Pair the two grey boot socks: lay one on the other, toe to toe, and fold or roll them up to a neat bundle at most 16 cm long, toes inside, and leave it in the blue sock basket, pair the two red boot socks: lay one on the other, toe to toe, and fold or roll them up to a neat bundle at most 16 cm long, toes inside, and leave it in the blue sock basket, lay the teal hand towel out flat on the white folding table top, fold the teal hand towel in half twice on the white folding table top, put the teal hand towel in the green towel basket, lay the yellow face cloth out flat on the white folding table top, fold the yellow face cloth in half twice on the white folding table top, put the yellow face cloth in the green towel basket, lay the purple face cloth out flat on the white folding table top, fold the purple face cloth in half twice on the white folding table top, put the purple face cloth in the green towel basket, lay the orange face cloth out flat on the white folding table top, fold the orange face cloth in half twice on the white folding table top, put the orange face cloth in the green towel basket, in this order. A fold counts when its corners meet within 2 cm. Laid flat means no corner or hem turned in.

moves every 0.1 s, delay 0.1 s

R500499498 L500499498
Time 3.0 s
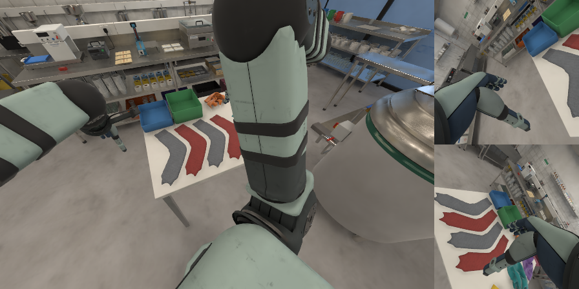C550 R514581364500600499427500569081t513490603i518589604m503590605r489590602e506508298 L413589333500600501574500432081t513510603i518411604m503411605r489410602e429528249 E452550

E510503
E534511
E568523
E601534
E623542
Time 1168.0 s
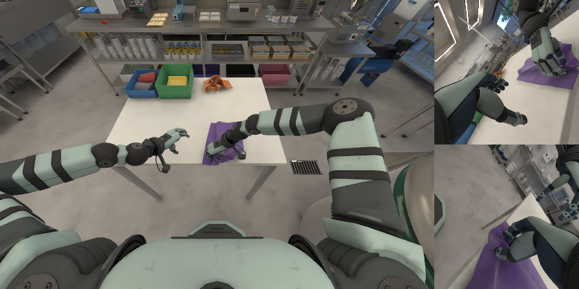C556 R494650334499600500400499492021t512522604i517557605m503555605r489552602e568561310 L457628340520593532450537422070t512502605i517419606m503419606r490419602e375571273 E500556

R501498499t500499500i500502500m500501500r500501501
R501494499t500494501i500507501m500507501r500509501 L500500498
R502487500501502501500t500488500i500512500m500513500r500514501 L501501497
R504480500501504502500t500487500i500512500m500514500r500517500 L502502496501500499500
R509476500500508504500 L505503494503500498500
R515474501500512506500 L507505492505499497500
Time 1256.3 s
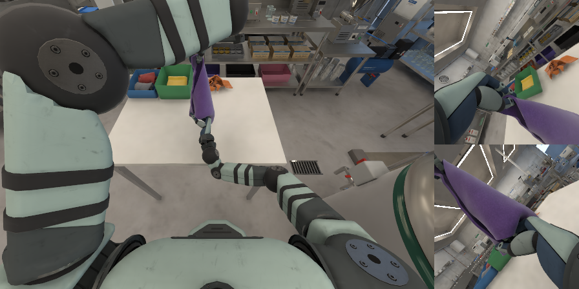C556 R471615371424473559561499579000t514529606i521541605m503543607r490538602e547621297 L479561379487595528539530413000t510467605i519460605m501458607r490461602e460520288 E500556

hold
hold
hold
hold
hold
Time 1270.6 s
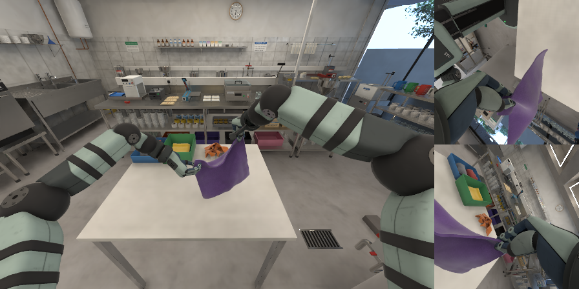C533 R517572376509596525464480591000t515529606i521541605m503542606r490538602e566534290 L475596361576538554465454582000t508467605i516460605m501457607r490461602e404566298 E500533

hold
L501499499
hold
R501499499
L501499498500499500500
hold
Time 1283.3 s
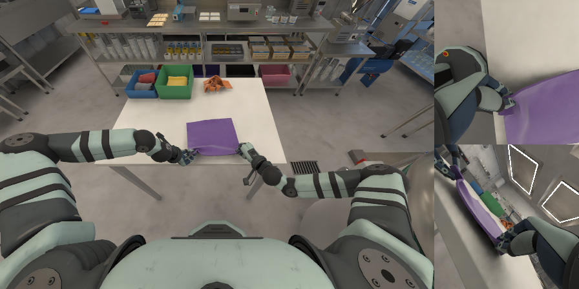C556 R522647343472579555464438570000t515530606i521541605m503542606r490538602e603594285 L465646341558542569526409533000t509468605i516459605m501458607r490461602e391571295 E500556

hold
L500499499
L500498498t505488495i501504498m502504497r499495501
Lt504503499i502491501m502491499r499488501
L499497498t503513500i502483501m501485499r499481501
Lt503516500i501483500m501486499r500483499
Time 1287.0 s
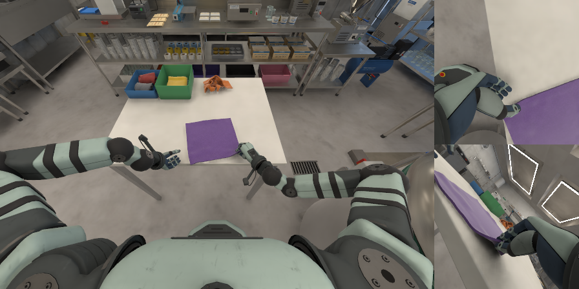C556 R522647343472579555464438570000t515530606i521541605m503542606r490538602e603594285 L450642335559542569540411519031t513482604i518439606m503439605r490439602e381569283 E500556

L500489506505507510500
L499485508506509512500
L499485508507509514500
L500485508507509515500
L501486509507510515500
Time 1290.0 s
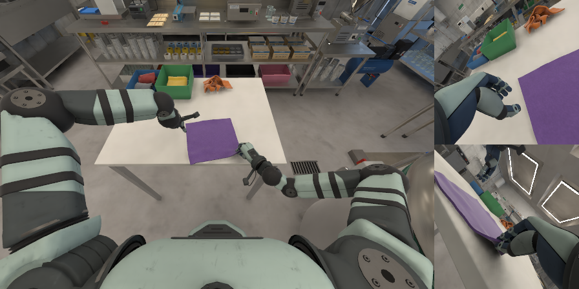C556 R521647343472579555464438570000t515530606i521541605m503542606r490538602e603594285 L456629365518598507546498411031t513482604i518439606m503439605r490439602e413550305 E500556

L505501513500518505500
L505503514500519503500
L506505516500519503500
L507506516501518503500
L507508515500519503500
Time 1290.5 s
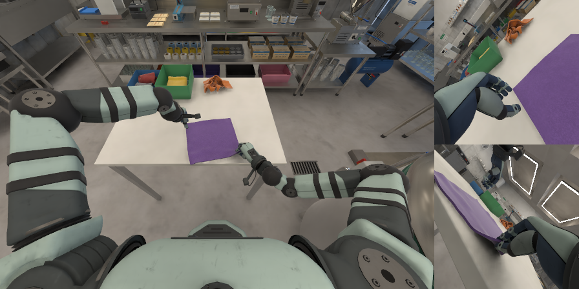C556 R521647343472579555464438570000t515530606i521541605m503542606r490538602e603594285 L459631373509600502515500401031t513482604i518439606m503439605r490439602e414552306 E500556

L506510514500519503500
L505512512500519503500
L504514509500519503500
L503515506500518503500
L502519503500514502500
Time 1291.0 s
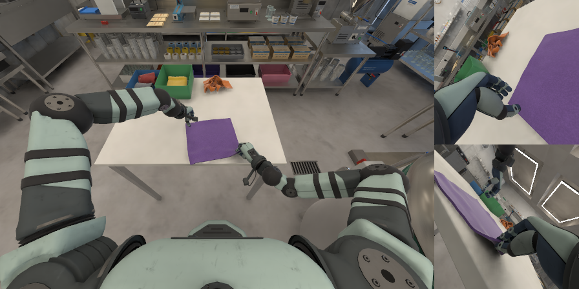C556 R521647343472579555464438570000t515530606i521541605m503542606r490538602e603594285 L462637380503600499481500402031t513482604i518439606m503439605r490439602e416556308 E500556

L501522501500510501500
L500519499501506500500
L499514499501503500500
L499508498
hold
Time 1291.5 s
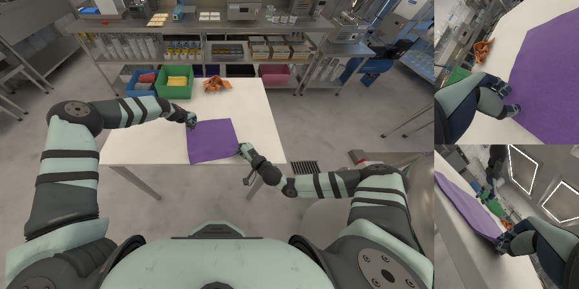C556 R521647342472579555464438570000t515530606i521541605m503542606r490538602e603594285 L462647381500600499464500407031t513482604i518439606m503439605r490439602e417562309 E500556

hold
L500499499
hold
L500501499
L500503499
L499504499
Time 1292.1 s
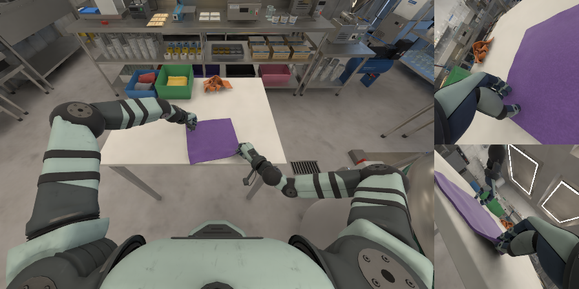C556 R521647343472579555464438570000t515530606i521541605m503542606r490538602e603594285 L462648381500600500464500407031t513482604i518439606m503439605r490439602e417562310 E500556

L499504499
L499504499
L500504499
L500505499
L499499499
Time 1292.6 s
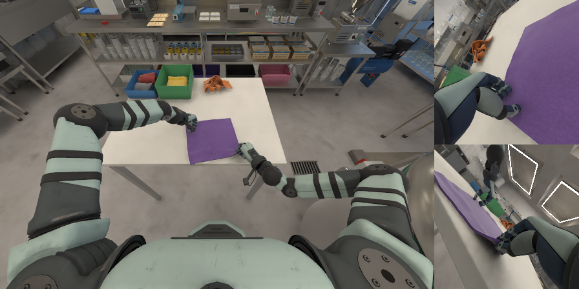C556 R521647343472579555464438570000t515530606i521541605m503542606r490538602e603594285 L462650381500600500464500407030t513482604i518439605m503439605r490439602e418564310 E500556

Lm500500501
Lm500500501
hold
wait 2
L500500500
L501500501
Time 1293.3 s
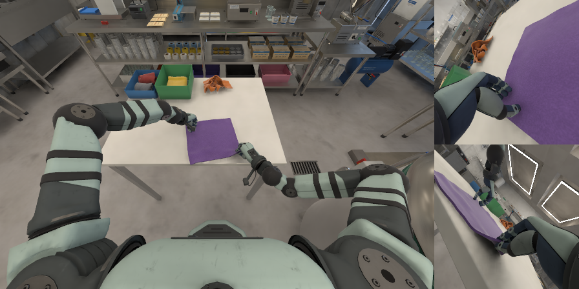C556 R521647343472579555464438570000t515530606i521541605m503542606r490538602e603594285 L462650381500600500464500407030t513482604i518439606m503440606r490439602e418564310 E500556

L502500501i500500499m500499500
L502500501500501500500
L503500503500502500500
L504500505500503500500
L504500507500504500500i500500501
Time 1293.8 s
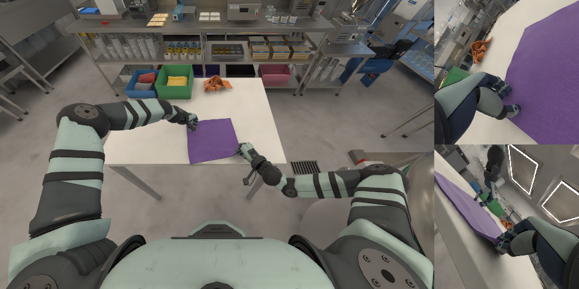C556 R521647343472579555464438570000t515530606i521541605m503542606r490538602e603594285 L463650383500600500463500407030t513482604i518440605m503440605r490439602e419564311 E500556

L505500507500504500500
L504500506501504500500
L505500506501503500500m500498500
L504500506500503500500i500499500
L504500505500503500500
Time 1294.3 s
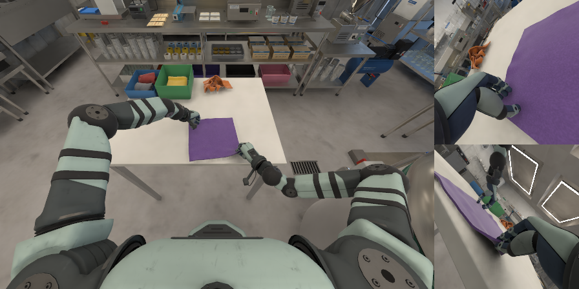C556 R521647343472579555464438570000t515530606i521541605m503542606r490538602e603594285 L466650387500600500457500410030t513482604i518440605m503440605r490439602e423566312 E500556

L504500504500503500500
L504500504500502500500
L503500504500502500500
L504500504500503500500i500499500
L504500504500503500500
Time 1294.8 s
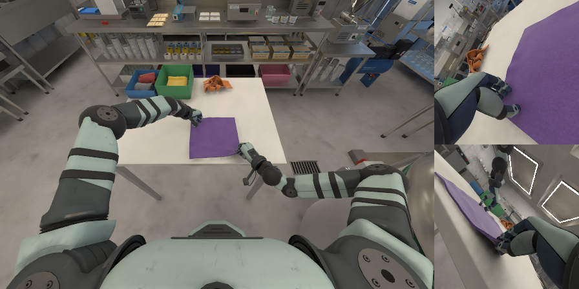C556 R521647343472579555464438570000t515530606i521541605m503542606r490538602e603594285 L468650390500600500453500412030t513482604i518440605m503439605r490439602e427568313 E500556

L503500504500502500500
L502500502m501500501
L500500500500501500500
hold
hold
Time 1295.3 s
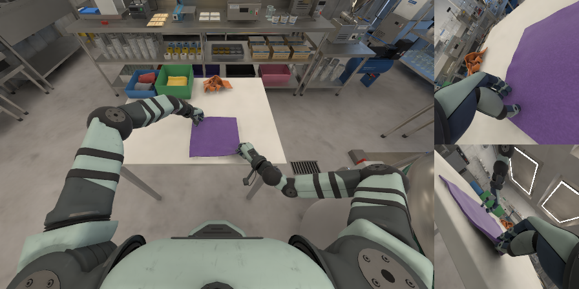C556 R521647343472579555464438570000t515530606i521541605m503542606r490538602e603594285 L469650391500600500449500414030t513482604i518439605m504439605r490439602e430569313 E500556

Rt500522492i496489495r500501500
Rt499510497i497499500m500504500r499509502 Lm499500500
R499500498t498486501i501520503m500524502r498525503
Rt499470499i502536501m500534500r499538501
Rt500466499i500540499m500533499r500529499
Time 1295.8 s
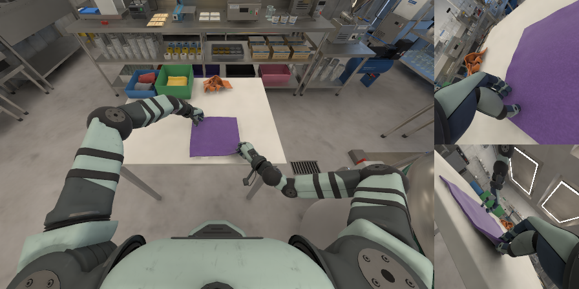C556 R521647342472579555464438570013t513526606i518548607m503554608r488553605e603594285 L469650391500600500449500414030t513482604i518439605m503439605r490439602e429569313 E500556

R499499499t500477498i499525497r502517498
R499501498t500484498i499512497r501510497
Rt500485497i500504498 L500500499
Rt501484497i500502499r500504499
Rt501483497
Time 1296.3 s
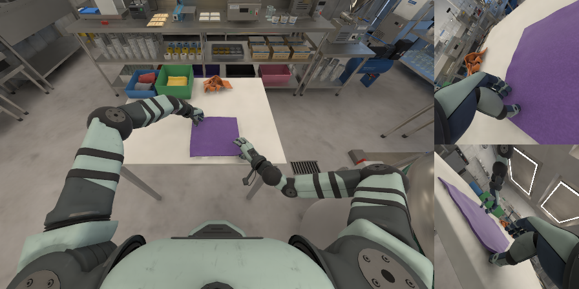C556 R521646343471578555464438570062t512506605i517580606m503581606r489580602e603594285 L469650392500600500449500414030t513482604i518439605m503439605r490439602e430569314 E500556

R499504497499500499500t501482497
Rt501482497
R500504495t501482497
R500504494500500500500t501481496
R501504493501500500500t502481496
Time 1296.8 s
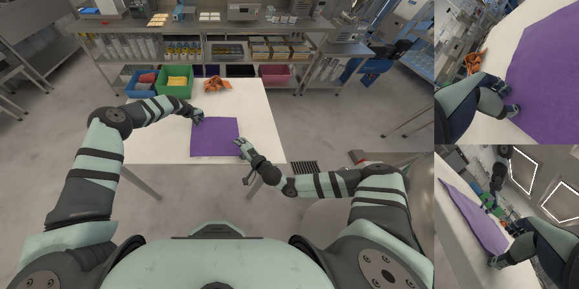C556 R521645342472578555464438570067t512501605i517580605m503581606r489581602e603594285 L469650392500600500449500414030t513482604i518439605m503439605r490439602e430569314 E500556

R501504493t502482495
R501504494501500500500t502483495
R501504494
R500504493 Li500500501
R501504493501500500500
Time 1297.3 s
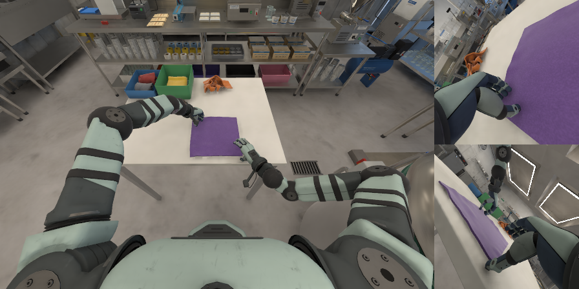C556 R521644340471577557465436569073t513496604i517580605m503581606r489581602e603595284 L469650392500600500449500414030t513482604i518439605m503439605r490439602e430569314 E500556

R501504492501499501500t501488496
R501505490501499501500t501490496 Lm501500500
R501505488502499500500t502491497 Li501500499
R500505487502499500500t502492497
R500505488502499501500
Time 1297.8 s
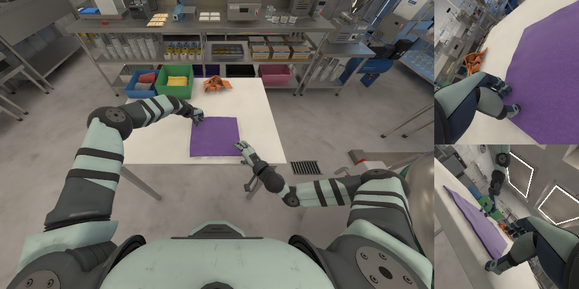C556 R521644336469575559465434566073t513495603i517580605m503581606r489581602e604596282 L469650392500600500449500414030t513482604i518440606m504439605r490439602e430569314 E500556

R500505488
R500505489502499500500t502492498
R499500489502499501500t499506503 Li499500500m499500500
R500500489502499501500t498510504
R500500490502499501500 Lm499499500
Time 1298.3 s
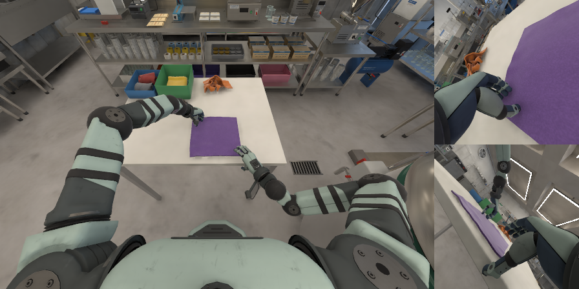C556 R521645331467573560465432564078t514490602i517581605m503581606r489581602e604600280 L469650391500600500449500414030t513482604i518440605m504440605r490439602e430569313 E500556

R500500493
hold
Rt500501500
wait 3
R498500499 Li500499501
Lm501499501
hold
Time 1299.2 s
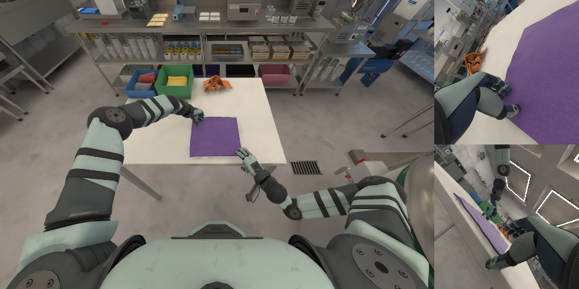C556 R521646329466572561465431563070t513498605i517581605m503581606r489581602e604601279 L469650391500600500449500414030t513482604i517439605m503439605r490439602e430569314 E500556

hold
hold
hold
L499495498501500499500t500503500i500496499m500497500r500497500
L499490497503500498500t500507500i500492499m500492500r500493500
L498484495506500497500t500510500i500489499m499489499r500490500
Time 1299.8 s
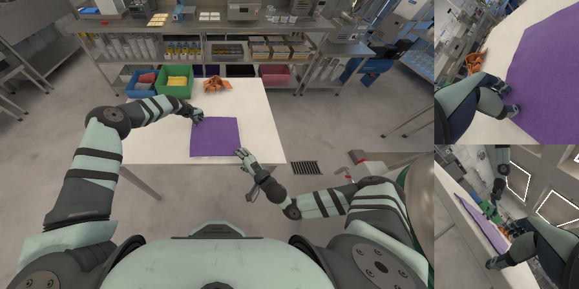C556 R521646329466572561465431563070t513498605i517581605m503581606r489581602e604601279 L469649391501600501449501414033t512483604i517437605m504437606r490438602e429569313 E500556

L497480491508500495500t500511500i500489500m500489499r500489500
L498480478510500494500t500512500i500490500m500490500r500489500
L499483465512500493500t500512500i500490500m500490500r500489500
L500486454512500493500t500512500i500492500m500490500r500489500e455493479
L500490448512499492500t500511499i500490500m500490500r500490499e456501477
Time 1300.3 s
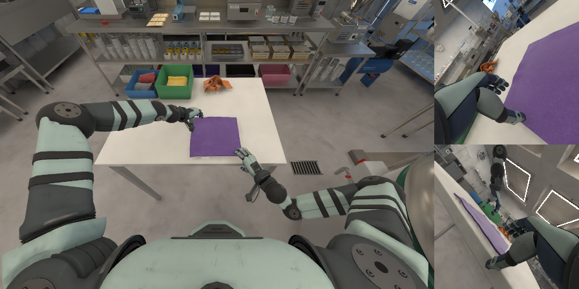C556 R521646329466572561465431563070t513498605i517581605m503581606r489581602e604601279 L469640381510598518451521416066t512500605i518421605m504421605r490421603e413561308 E500556

L500493449512499492500m500493500r500493499e461507477
L499498451511500493500
L498505456510500494500r500498500
L497511458510500494500
L496517460510500494500
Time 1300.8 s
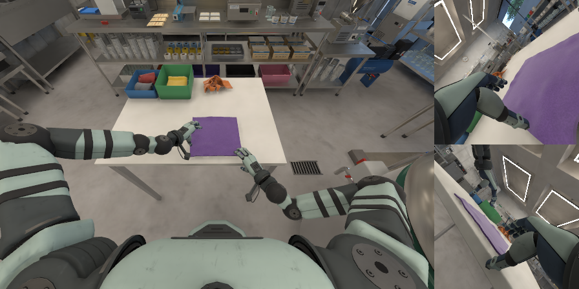C556 R521646329466572561465431563070t513498605i517581605m503581606r489581602e604601279 L469638357521590538456544422081t512509604i518414605m503413605r489412602e394565297 E500556

L495521462509500494500
L495524465509499495500
L495523471508499496500
L496522478505500498500
L497523486503501499500t505512498
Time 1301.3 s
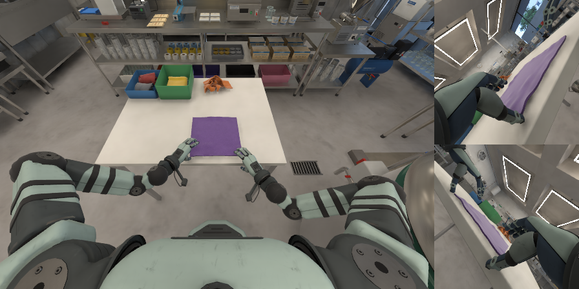C556 R521646329466572561465430563070t513498605i517581605m503581606r489581602e604601280 L466646341528581552462559429068t508494606i518414605m503413605r489412602e388584291 E500556

L499520493t508522497
Lt510530495
L502516499500501500500t511537493
L502516499t512541490
Lt512543488
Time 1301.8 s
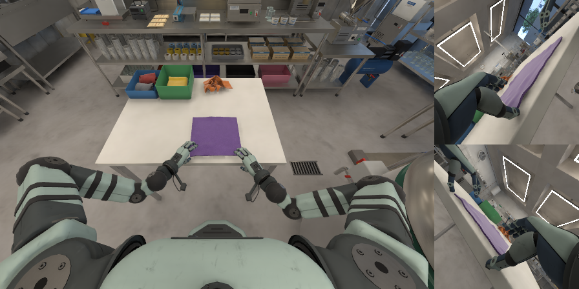C556 R521646330466572561465430563070t513498605i517581605m503581606r489581602e604601281 L465647339529579554463561430060t507486606i518414605m503413605r489412602e387588290 E500556

Lt513543487
Lt516544486
L502518495t519545484
L501516494t517546482
L501513494t516547481
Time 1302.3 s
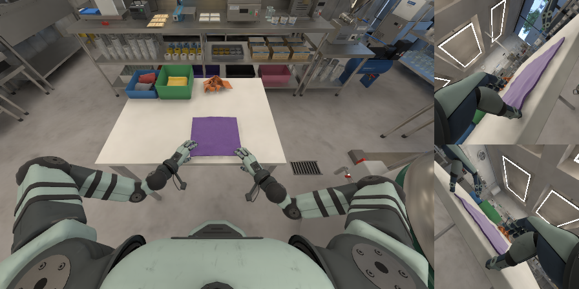C556 R521646330466572561465430563070t513498605i517581605m503581606r489581602e604601280 L465646340529578555463562431064t508490607i518414605m503413605r489412602e387588290 E500556

L502510494497501501500t515548479
L501508494497501502500t513545478
L500507495
L502494500t497497502
L501493499501501500500t489484509
